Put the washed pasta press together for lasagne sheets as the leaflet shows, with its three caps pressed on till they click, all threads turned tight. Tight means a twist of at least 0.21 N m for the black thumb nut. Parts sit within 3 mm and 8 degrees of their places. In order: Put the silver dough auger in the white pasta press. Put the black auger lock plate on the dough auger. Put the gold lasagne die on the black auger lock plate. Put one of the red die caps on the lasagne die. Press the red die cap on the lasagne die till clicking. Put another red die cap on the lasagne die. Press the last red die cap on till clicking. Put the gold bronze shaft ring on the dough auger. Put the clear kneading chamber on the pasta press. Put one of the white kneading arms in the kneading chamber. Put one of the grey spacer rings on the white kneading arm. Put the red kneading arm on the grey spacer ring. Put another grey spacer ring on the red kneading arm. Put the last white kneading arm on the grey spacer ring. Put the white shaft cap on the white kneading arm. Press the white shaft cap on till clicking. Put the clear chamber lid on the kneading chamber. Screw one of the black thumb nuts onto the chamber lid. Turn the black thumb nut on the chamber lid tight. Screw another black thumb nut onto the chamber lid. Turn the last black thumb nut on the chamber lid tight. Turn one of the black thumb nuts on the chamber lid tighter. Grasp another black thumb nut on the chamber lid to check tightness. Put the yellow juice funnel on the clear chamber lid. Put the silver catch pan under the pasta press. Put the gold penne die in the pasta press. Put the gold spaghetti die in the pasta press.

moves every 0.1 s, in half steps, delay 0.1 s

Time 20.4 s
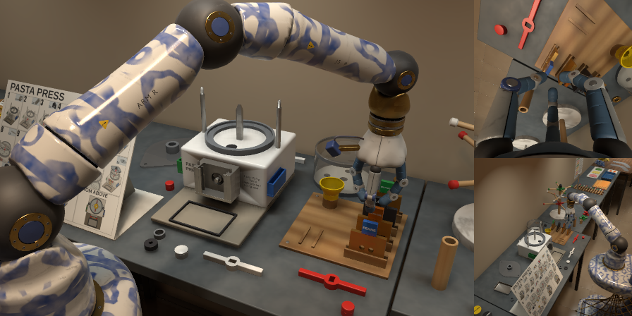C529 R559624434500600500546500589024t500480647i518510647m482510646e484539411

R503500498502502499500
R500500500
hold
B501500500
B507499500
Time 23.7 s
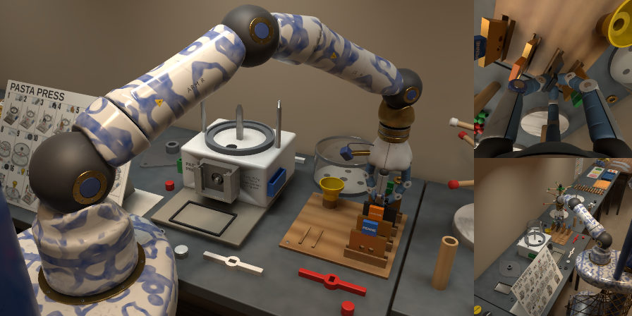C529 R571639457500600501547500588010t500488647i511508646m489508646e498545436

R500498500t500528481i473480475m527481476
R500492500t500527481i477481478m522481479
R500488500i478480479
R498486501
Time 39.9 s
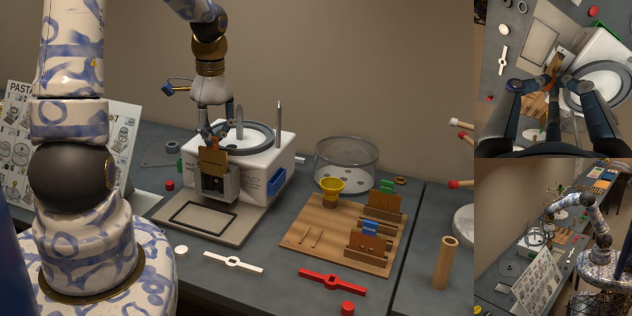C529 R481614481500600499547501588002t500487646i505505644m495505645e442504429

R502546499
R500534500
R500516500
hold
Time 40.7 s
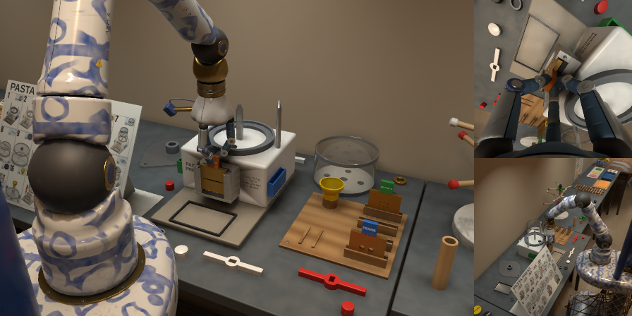C529 R481624481500600499547501588002t500487646i505505644m495505645e444507433

Rt500499500i501501500m499501500
R502496499t500499500i501501500m498501500
R502494499t500499499i501501499m498501500
R500484500t500497499i502501500m497502500
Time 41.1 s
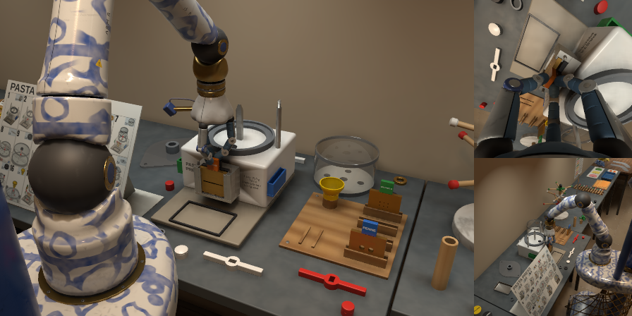C529 R481623481500600499547501588008t500484647i508507644m493506645e444507433

R498472501t500499499i501501500m499501500
R498452507500496500500t500493500i508504501m490505501
R495432514499488498500t500492501i511505502m487506501
R491418532499482498500t500494501i511505502
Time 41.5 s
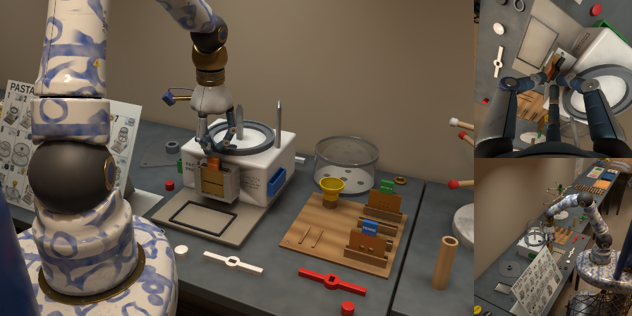C529 R480613482500600499544501590023t500477646i515510645m485511646e442504428

R486412551499480498500m493502501
R485420569499478498500t500499500i504502501
R482432582499476498500
R482444592499476498500e492528552
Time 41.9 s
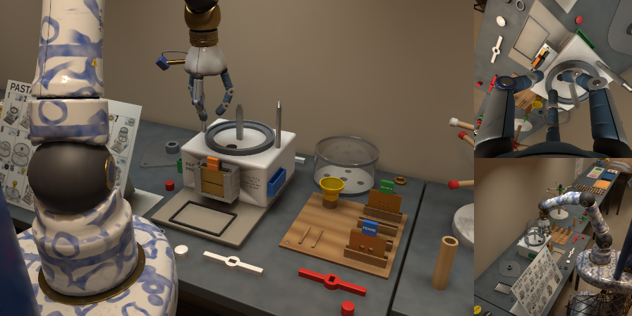C529 R478598493502600499531501595034t500474646i521513646m479512647e441503427

R479456599499478498500i501500500
R474472605499478498500
R469490604499476498500
R459518591499476498500
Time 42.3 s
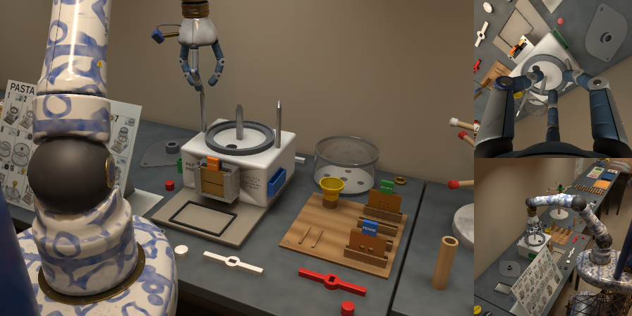C529 R473590514503600497515502599035t500474646i522513646m478512647e440511439

R450544570500478500500
R445568540500478500500
R443584508499478498500
R447592480499478498500
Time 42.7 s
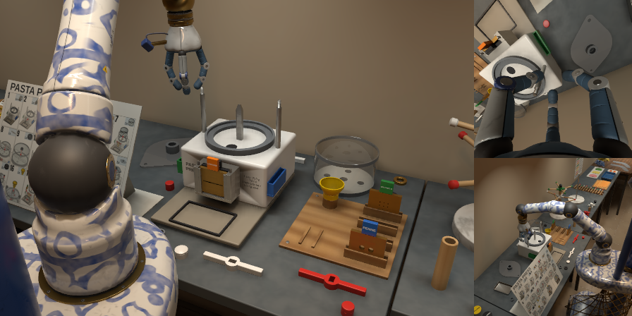C529 R463600526505600496499504600035t500474646i522513646m478512647e438521451

R452592466500478500500
R459592456499476498500
R462592453499476498500
R468594454499478498500
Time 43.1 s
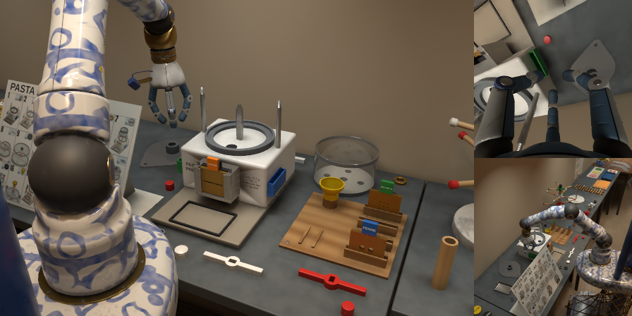C529 R453620519507600496482505598035t500474646i522513646m478512647e433520450

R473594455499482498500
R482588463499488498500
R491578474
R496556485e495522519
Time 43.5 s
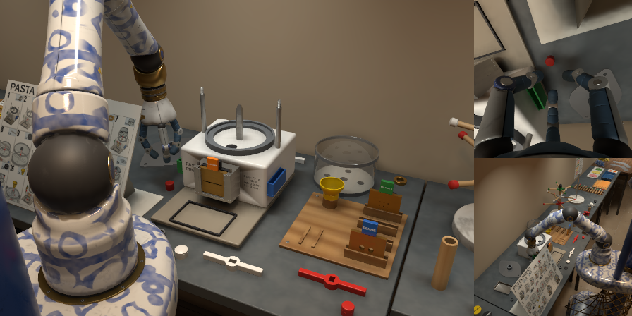C529 R448639510508600496471506595035t500474646i522513646m478512647e431522452

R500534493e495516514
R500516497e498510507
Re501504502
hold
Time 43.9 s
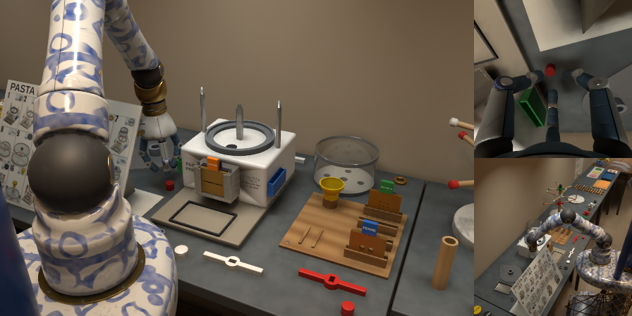C529 R448646509508600496471506596035t500474646i522513646m478512647e430526455

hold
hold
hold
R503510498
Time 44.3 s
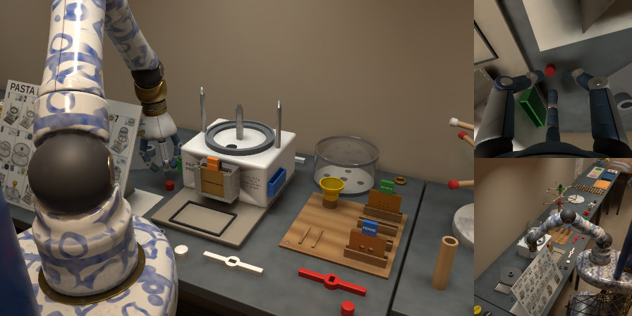C529 R448646509508600496471506596035t500474646i522513646m478512647e430526455

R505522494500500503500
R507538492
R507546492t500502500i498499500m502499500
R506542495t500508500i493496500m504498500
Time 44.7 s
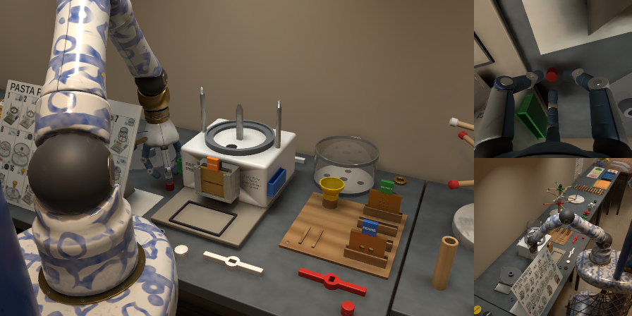C529 R449653508507600496471506596034t500475646i522513646m479512647e432530458

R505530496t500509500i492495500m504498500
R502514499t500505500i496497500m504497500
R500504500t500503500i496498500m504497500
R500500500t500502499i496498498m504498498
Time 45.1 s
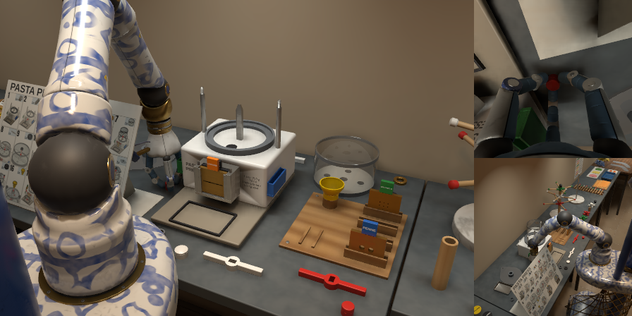C529 R450657507507600496471506596021t500482646i516509647m483510647e432532459

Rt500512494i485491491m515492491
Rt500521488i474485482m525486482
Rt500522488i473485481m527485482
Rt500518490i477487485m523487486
